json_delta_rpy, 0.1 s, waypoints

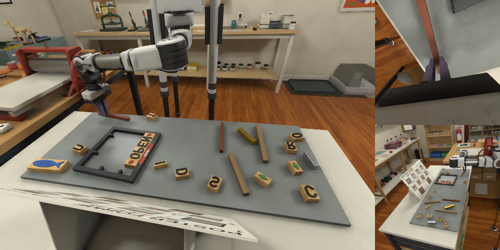R 553 -306 54, 0 0 -100, 98 -19 0, 12. Base. Camera 1160 203 469, -79 -16 -59, -17 98 -4

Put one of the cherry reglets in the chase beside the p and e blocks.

{"arm": {"position": {"x": 2.5, "y": 2.9, "z": 19.9}, "rotation": {"roll": -0.2, "pitch": -0.1, "yaw": 0.3}, "grip": 0.06}, "base": {"forward": -0.3, "left": -0.4, "turn_left": 0.0}}
